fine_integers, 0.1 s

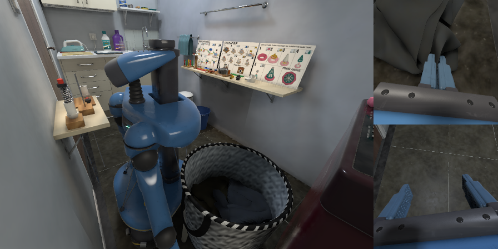R 11 -720 491, 1 -75 -67, -94 -24 26, 94. L 93 836 60, 5 66 -75, 99 -12 -4, 7. Base. Camera 195 747 1135, -45 -74 -49, -86 51 2
1147,-71955,49083,19589,-13563,6132,9400,9306,83624,5952,-19213,-16760,-6871,716,0,0,0

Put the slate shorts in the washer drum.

1149,-71955,49069,19589,-13564,6135,9400,9578,82971,8526,-19289,-16631,-6958,514,-18,1,0
